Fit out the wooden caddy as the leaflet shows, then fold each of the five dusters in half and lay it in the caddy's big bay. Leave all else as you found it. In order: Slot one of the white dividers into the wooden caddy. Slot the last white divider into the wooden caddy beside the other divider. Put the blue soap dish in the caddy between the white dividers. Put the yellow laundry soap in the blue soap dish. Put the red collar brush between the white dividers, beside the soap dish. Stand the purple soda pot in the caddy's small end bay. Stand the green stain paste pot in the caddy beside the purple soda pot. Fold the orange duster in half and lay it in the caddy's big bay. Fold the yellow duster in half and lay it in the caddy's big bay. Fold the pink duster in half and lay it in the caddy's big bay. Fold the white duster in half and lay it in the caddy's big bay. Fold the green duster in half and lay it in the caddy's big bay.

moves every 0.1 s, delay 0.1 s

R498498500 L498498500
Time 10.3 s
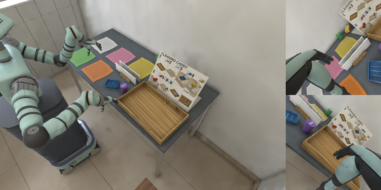C550 R445711403500600500579500562080t513490603i518589604m503590605e391651325 L411682502500600500421500438080t513510603i518411604m503410605e346695494

B501498499
B504493497
B509487494
R502500499 B513480492
B517474489
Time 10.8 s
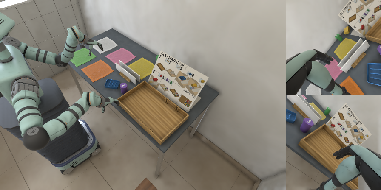C550 R449711399500600500580500560080t513490603i518589604m503590605e396651322 L417681499500600500420500440080t513510603i518411604m503410605e354695491

B520468486
B524462484
B527457482
B529453479
B532449478
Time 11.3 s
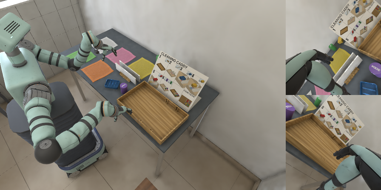C550 R472711380500600500584500555080t513490603i518589604m503590605e412651307 L447682482500600500416500445080t513510603i518411604m503410605e382695478

B534446477
B535444476
B536442475
B536441474
B536441475
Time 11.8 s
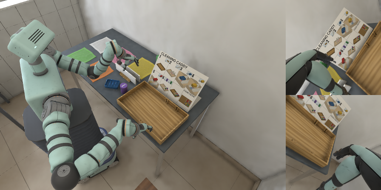C550 R501711351500600500588500547080t513490603i518589604m503590605e435651284 L486682454500600500412500453080t513510603i518411604m503410605e420695457

B536442475
B535443476
B534446477
B532449478
B529453480
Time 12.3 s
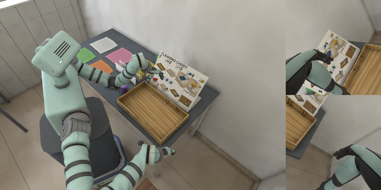C550 R527711320500600500592500538080t513490603i518589604m503590605e454651259 L521682424499600500408500462080t513510603i518411604m503410605e456695433

B526458482
B524463484
B520468486
B516474488
B513480491
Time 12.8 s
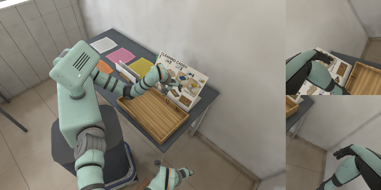C550 R542711299500600500594500533080t513490603i518589604m503590605e465651243 L542682403499600500406500467080t513510603i518411604m503410605e478695416

B509486494
B504493497
L497498502
hold
hold
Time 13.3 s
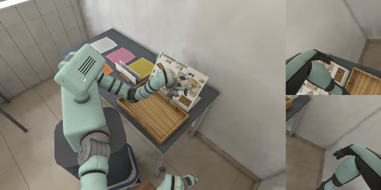C550 R544711295500600500595500532080t513490603i518589604m503590605e468651239 L545682400500600500405500468080t513510603i518411604m503410605e482695413

hold
hold
hold
hold
hold
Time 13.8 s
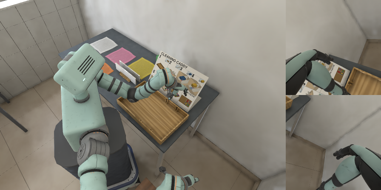C550 R544711294500600500595500532080t513490603i518589604m503590605e468651239 L546682399499600500405500468080t513510603i518411604m503410605e482695413

hold
L499502505499500500500
L501509515497500502500
L501518529494500503500
L499526544491501503500
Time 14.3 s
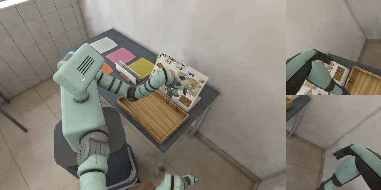C550 R544711294500600500595500532080t513490603i518589604m503590605e468651239 L546686406497600495405496468080t513510603i518411604m503410605e481698419

L495533557489501503500
L489537569488500502500e477528553
L480538578489500499500e466529562
L469535584491501496500e453528565
L458528586494502494500e440523566
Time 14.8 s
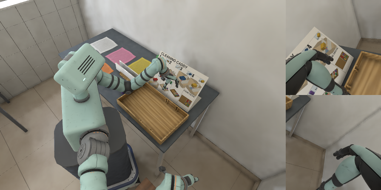C550 R544711295500600500595500532080t513490603i518589604m503590605e467651239 L538707444497597476405490472080t513510603i518411604m503410605e465713449

L448519584497502492500e429514565
L437513583500498492500e418506560
L425513583502489497500e409498550
L418511577503481502500e407489537
L418505566504477504500e411478527
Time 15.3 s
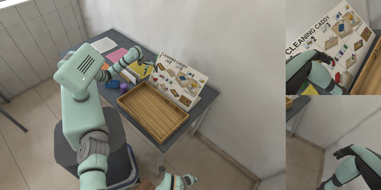C550 R544711295500600500595500532080t513490603i518589604m503590605e467651239 L503716490509597477409498459080t513510603i518411604m503410605e418715479

L424496553506479505500e419468520
L434488540507483506500e431461515
L446483528508487506500e443456512
L459481517508491505500e455455509
L470481509506494505500e467457507
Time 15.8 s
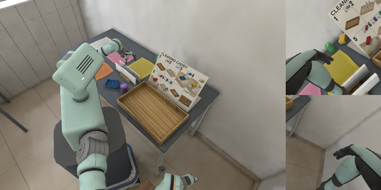C550 R544711295500600500595500532080t513490603i518589604m503590605e468651239 L469710511505600493424499434080t513510603i518411604m503410605e382694487

L480484504505496504500e477463505
L487488501504498503500e485471503
L492491499503499503500e491478503
L496495499e496488502
L498497500e497497500
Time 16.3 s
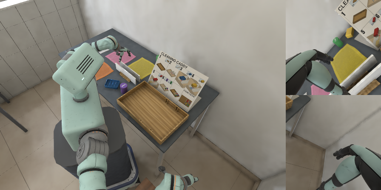C550 R544711295500600500595500532080t513490603i518589604m503590605e468651239 L462704512500600500427500432080t513510603i518411604m503410605e374680489

Le499499500
hold
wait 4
L499498499
hold
L500498500
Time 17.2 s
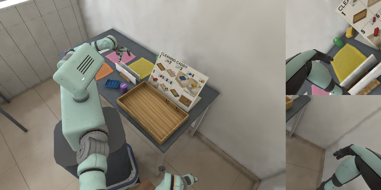C550 R544711295500600500595500532080t513490603i518589604m503590605e468651239 L462704512500600500427500432080t513510603i518411604m503410605e374679489

hold
hold
L498503501t500495501i500505501m500506500
L498508502t500489501i500511501m500511500
L498514504t500489501i500512501m500512500
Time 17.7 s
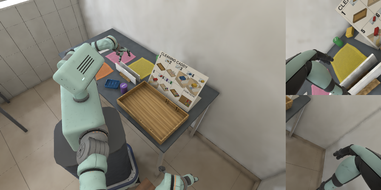C550 R544711295500600500595500532080t513490603i518589604m503590605e468651239 L462706513500600500427500432077t513506604i518416605m503416605e374681488

L497519505t500488500i500512500m500512500
L496522506t500489500i500511500m500512500
L496523506t500488500i500511500m500512500
L497523505t500488500i500511500m500512500
L497524504t500492500i500504500m500502500
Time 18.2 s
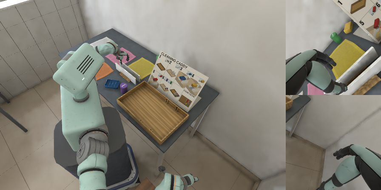C550 R544711295500600500595500532080t513490603i518589604m503590605e468651239 L461718516500600500427500432041t513488605i518434606m504434605e373689484

L498524503t500501500i500502500m500501500
L499523502t500498500i500502500m500502500e501518490
L499522501t500492498i500508498m500505499
L499521500t500499500i500502500m500502500
L499515499t500495499i500503499m500502499
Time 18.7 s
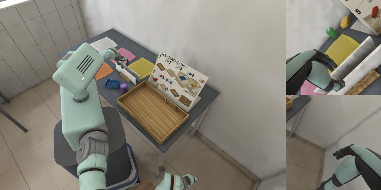C550 R544711295500600500595500532080t513490603i518589604m503590605e468650239 L460732517500600500427500432029t513481604i518441605m504438605e373697479

L500509499t500502501i500497501m500500501
hold
L499500500
hold
hold
L500502500t500496500i500504500m500504500
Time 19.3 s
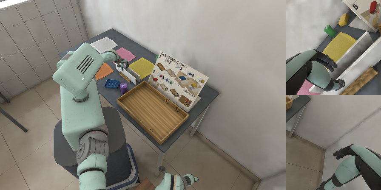C550 R544711295500600500595500532080t513490603i518589604m503590605e468650239 L460735517500600500427500432032t513483605i518438606m504438606e373699478

L500506500t500496499i500503499m500502499
L499509501t501486497i500509498m500505498
L499511500t500496500i500504500m500504500
L500511500t500491498i500506499m500504499
L499511500t499503501i500499501m500500501
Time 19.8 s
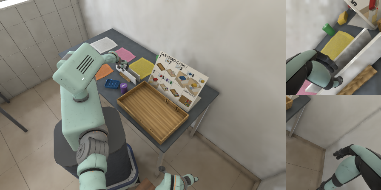C550 R544711295500600500595500532080t513490603i518589604m503590605e468650239 L460740517500600500427500432017t513474604i518445605m504443605e374702477

L499509500t500496499i500503499m500502499
L499507500t500504502i500498501m500500501
Lt500503501
hold
hold
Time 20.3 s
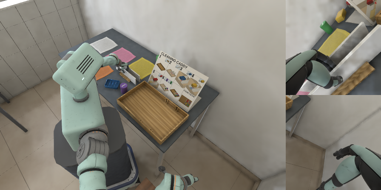C550 R544711295500600500595500532080t513490603i518589604m503590605e468650239 L460744517500600500427500432019t513476605i518445605m504444606e374703475

Lt500497500i500503500m500503500
L500499500t500494500i500505500m500506500
Li500506500
Lt500495500i500506500m500506500
Lt500495500i500506500m500506500
Lt500495500i500506500m500506500
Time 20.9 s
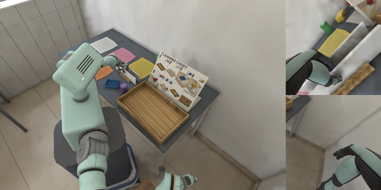C550 R544711295500600500595500532080t513490603i518589604m503590605e468650239 L460744517500600500427500432007t513471605i518451606m504451606e374703475

Lt500498499i500502499m500501499
Lt501487495i499508496m500504497
Lt503476489i499514493m500507495
Lt504470485i499518491m500510495
Lt504472486
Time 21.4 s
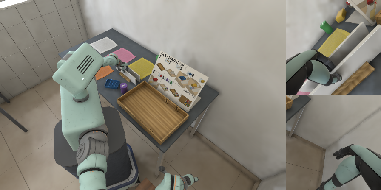C550 R544711295500600500595500532080t513490603i518589604m503590605e468650239 L460744517500600500427500432003t513469604i518454605m503453605e374703475

Li498519491m501510495
hold
hold
L499494500
L499489500
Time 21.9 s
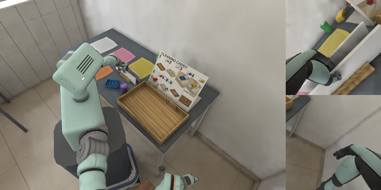C550 R544711295500600500595500532080t513490603i518589604m503590605e468650239 L460744517500600500427500432002t513468604i519454605m503453605e374703475

L500487500
L500486499
L500486499
L499486500
L499484500
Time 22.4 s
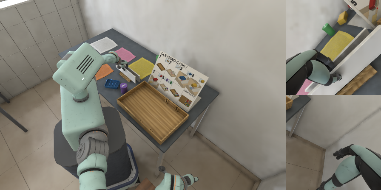C550 R544711295500600500595500532080t513490603i518589604m503590605e468650239 L460738517500600500427500432002t513468604i519454605m503453605e373699478

L500482500
L500479500e500492506
L499476500
L499474500
L499476500
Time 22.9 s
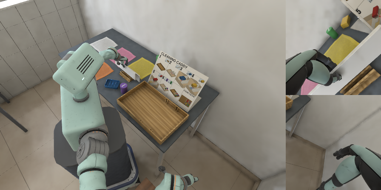C550 R544711295500600500595500532080t513490603i518589604m503590605e468651239 L460727517500600500427500432002t513468604i519454605m503453605e372694482

L500481499
L500487499
L500493500
hold
L499498500
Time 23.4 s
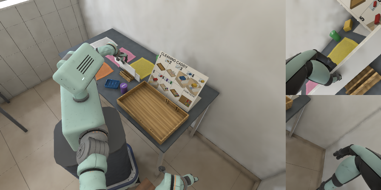C550 R544711295500600500595500532080t513490603i518589604m503590605e468651239 L460720517500600500427500432002t513468604i519454605m503453605e372690484

hold
L500498499500501500500
L502498496500502500500
L505498493500504500500
L510497488500506500500
L514496483500508500500
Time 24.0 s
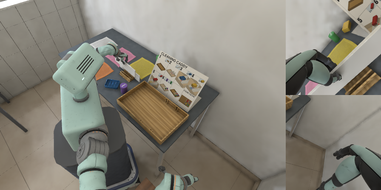C550 R544711295500600500595500532080t513490603i518589604m503590605e468651239 L462720515500600500424500435002t513468604i519454605m503453605e374690484

L518496477500511500500
L521495473500513499500e513501507
L524494470500515499500e516502508
L527494467499516500500
L527494466499517500500
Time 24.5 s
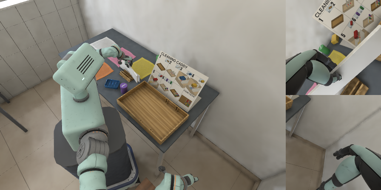C550 R544711295500600500595500532080t513490603i518589604m503590605e468651239 L474718501500600500411500455002t513468604i519454605m503453605e382689489

L527495466500517500500
L526495466500517499500e527501510
L525495466499517499500e528504508
L524495465499517499500e529504507
L523495465499517499500e531504505
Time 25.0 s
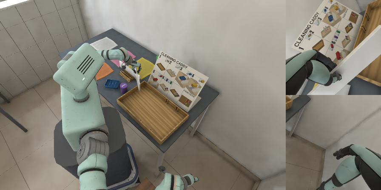C550 R544711295500600500595500532080t513490603i518589604m503590605e468651239 L488716482500600501401500486002t513468604i519454605m503453605e397689495

L522496465499517500500e532507503
L521497465499517500500i497519490
L520498465499517499500
L518498465499517499500
L517498464500517499500
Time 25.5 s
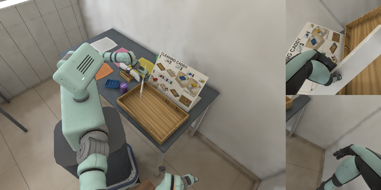C550 R544711295500600500595500532080t513490603i518589604m503590605e468650239 L500716462500600500402500518002t513468604i519454605m503453605e415692495

L516499463500517500500e534512493
L516500464499516500500e534513490
L516500464499516500500e533511489
L515499464499517499500
L515500465499517499500
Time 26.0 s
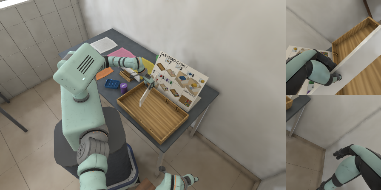C550 R544711295500600500595500532080t513490603i518589604m503590605e468650239 L510717442499600500412499548002t513468604i519454605m503453605e434698490

L514500466500516500500
L512500469500514500500
L510502474499512499500
L508506480499510499500e515511485
L505512487500507500500
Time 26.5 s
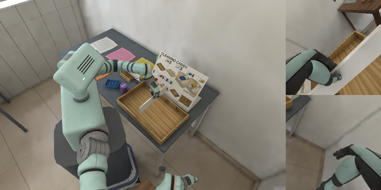C550 R544711295500600500595500532080t513490603i518589604m503590605e468651239 L517718425500600500429500570002t513468604i519454605m503453605e448701482

L502516493500503500500
L500518497499501499500
L499518500
L498515501
L498510500
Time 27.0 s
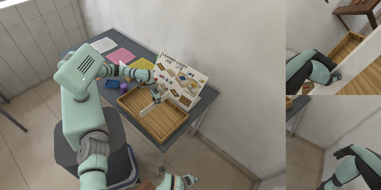C550 R544711295500600500595500532080t513490603i518589604m503590605e468651239 L518728422500600500432500574002t513468604i519454605m503453605e446707478

L499504501
L499500501
hold
hold
Li497520489
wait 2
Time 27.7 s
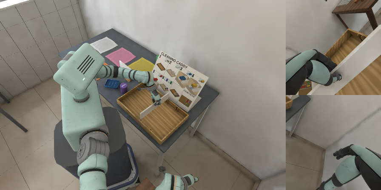C550 R544711295500600500595500532080t513490603i518589604m503590605e468651239 L518731422500600500432500573002t513469604i519454605m503453605e445707478

L498498501
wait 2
L499498501
hold
L499499500
L500501499500499500500
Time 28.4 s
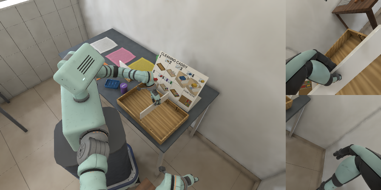C550 R544711295500600500595500532080t513490603i518589604m503590605e468651239 L518731422500600500432500573002t513469604i518454605m503453605e445707478

L500503499500498500500
L499504499
L499505499
L499506500
L499506500
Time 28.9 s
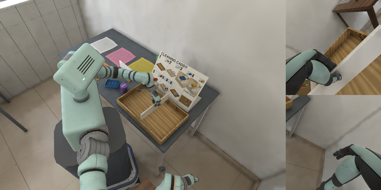C550 R544711295500600500595500532080t513490603i518589604m503590605e468651239 L519734421500600500431500572002t513469604i518454605m503453605e444709477

L499506500
L499507501
L499508501e496507495
L498509501
L498509500
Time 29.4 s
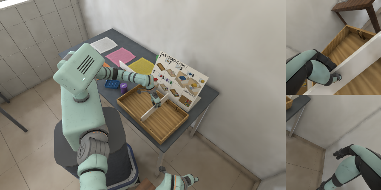C550 R544711295500600500595500532080t513490603i518589604m503590605e468651239 L519738421500600500431500572002t513469604i518454605m503454605e442712475

L499510500
L499513501
L499514501i498517491
hold
hold
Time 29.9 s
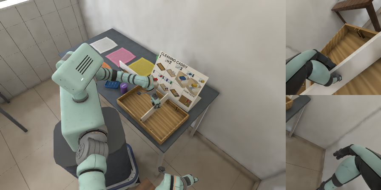C550 R543711294500600500595500532080t513490603i518589604m503590605e468650239 L519740421501600500431501572002t512470605i518456604m503455604e442713474

hold
L498505502
L498501501499500501500
L499497501498500500500
L499493501498500500500
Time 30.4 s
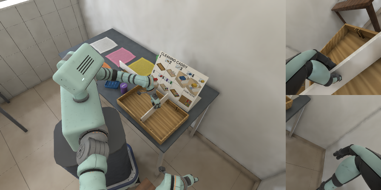C550 R544711295500600500595500532080t513490603i518589604m503590605e468651239 L519740421500600498431501572002t513470605i518456604m503455604e442713475

L498490500497500502500
L498489500496500504500
L499489501495500505500
L500491501496500504500
L498494500497500502500
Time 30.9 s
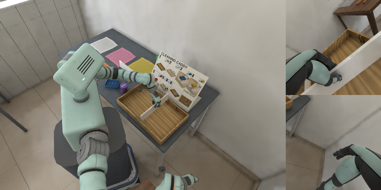C550 R544711295500600500595500532080t513490603i518589604m503590605e468651239 L518735421494599492431502572002t513470605i518456604m503455604e444709476

L496497498
L497498498500500501500
L498498500
hold
hold
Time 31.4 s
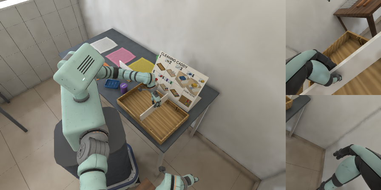C550 R544711295500600500595500532080t513490603i518589604m503590605e468651239 L518735420492599491431501572002t513470605i518456604m503455604e444709477

L499501501
L499503501499500500500
L499503501
L499504501499500501500
L499505502
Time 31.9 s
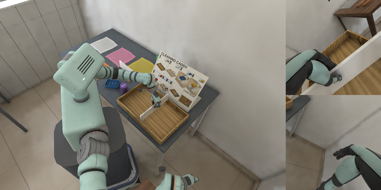C550 R544711295500600500595500532080t513490603i518589604m503590605e468651239 L518737421491599489431502572002t513470605i518456604m503455604e444710476

L500506502499500501500
L500506501499500502500
L500506501499500502500
L500506501e498506495
L499506501
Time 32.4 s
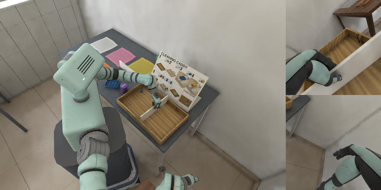C550 R544711295500600500595500532080t513490603i518589604m503590605e468651239 L518741421488599488431501572002t513470605i518456604m503455604e444712474

L499506501
L499506501
L498505500
L498504500
L499502501
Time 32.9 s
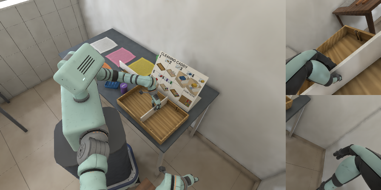C550 R544711295500600500595500532080t513490603i518589604m503590605e468651239 L518745421489599488431501572002t513470605i518456604m503455604e443714473

L499500501
hold
Lt503471486m501509495
hold
L499499500
L499501500
hold
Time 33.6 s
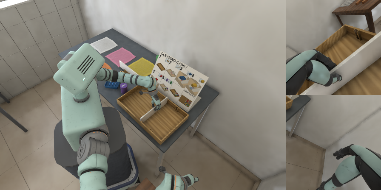C550 R544711295500600500595500532080t513490603i518589604m503590605e468651239 L518746421489599488431501572002t512470605i518456604m504455604e442714473

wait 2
Lt501484495i499508497m500505498
Lt499500500i500501500m500501500
Lt500501500i500499500m500499500
Lt500501500i500498500m500498500
Lt500501500i500498500m500497500
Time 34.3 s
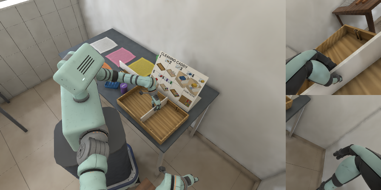C550 R544711295500600500595500532080t513490603i518589604m503590605e468651239 L518746421489599488431501572006t512472605i519454605m503454604e443714473

Lt500502500i500497500m500497500
Lt500508499i500491500m500491500
Li500489500m500490500
Lm500492501
Li499495501
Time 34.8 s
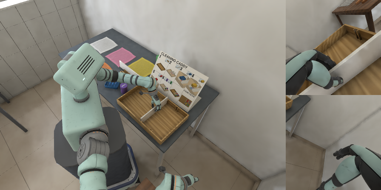C550 R544711295500600500595500532080t513490603i518589604m503590605e468651239 L518746421489599488431501572022t512479604i519445605m503444604e442714473

hold
Lt501500500m500499500
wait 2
L499494501
L499488501
L498480500
